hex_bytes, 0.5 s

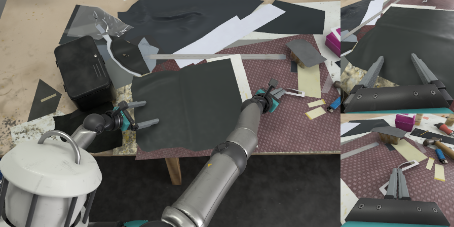R 338 994 573, 63 53 57, 67 0 -74, 2. L -153 992 505, 68 58 46, 55 1 -83, 80. Camera 1788, -7 89 45, 100 7 0

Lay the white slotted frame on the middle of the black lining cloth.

A5D7935F9800800800EEE80A8007FA800800800000
